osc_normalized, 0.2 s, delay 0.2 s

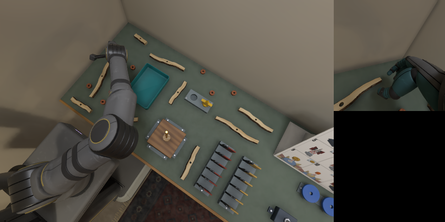R 527 227 96, -24 33 -91, 82 58 0, 23, tips 13 15 104, 13 65 105, 5 37 62. Base. Camera 334 -223 729, 19 13 -97, 56 -83 0

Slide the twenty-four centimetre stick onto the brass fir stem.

[-0.039, 0.018, -0.011, -0.008, 0.000, 0.228, 0.42, 0.000, 0.000, 0.000, 0.000, 0.000, 0.000, 0.000, 0.000, 0.000, 0.000, 0.000, 0.000]
